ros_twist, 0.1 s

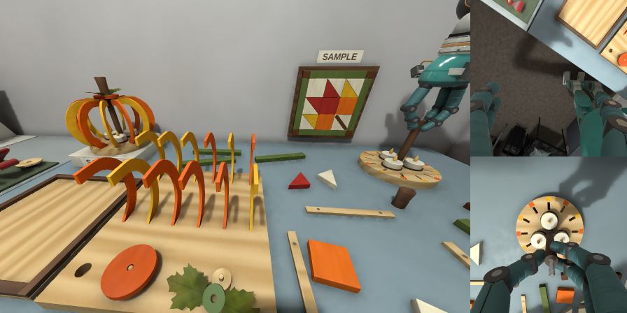R 340 -615 118, 0 0 -100, -45 -89 0, 3, tips 0 -11 144, 12 10 145, -12 8 145. L 299 371 316, 0 0 -100, 0 -100 0, 126, tips 0 75 145, 12 -74 147, -12 -74 147. Base. Head -25 29. Camera 190 -38 234, 79 -37 -48, -43 -90 0

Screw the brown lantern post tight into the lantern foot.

right_twist: {linear: {x: 0.004, y: 0.000, z: 0.001}, angular: {x: 0.00, y: 0.00, z: -1.66}}
right_gripper: {position: 0.000}
right_thumb: {thumb_x: 0.000, thumb_y: 0.000, thumb_z: 0.000}
right_index: {index_x: 0.000, index_y: 0.000, index_z: 0.000}
right_middle: {middle_x: 0.000, middle_y: 0.000, middle_z: 0.000}
left_twist: {linear: {x: 0.000, y: 0.000, z: 0.000}, angular: {x: 0.00, y: 0.00, z: 0.00}}
left_gripper: {position: 0.126}
left_thumb: {thumb_x: 0.000, thumb_y: 0.000, thumb_z: 0.000}
left_index: {index_x: 0.000, index_y: 0.000, index_z: 0.000}
left_middle: {middle_x: 0.000, middle_y: 0.000, middle_z: 0.000}
cmd_vel: {linear: {x: 0.000, y: 0.000}, angular: {z: 0.00}}
head: {pan: 0.00, tilt: 0.00}
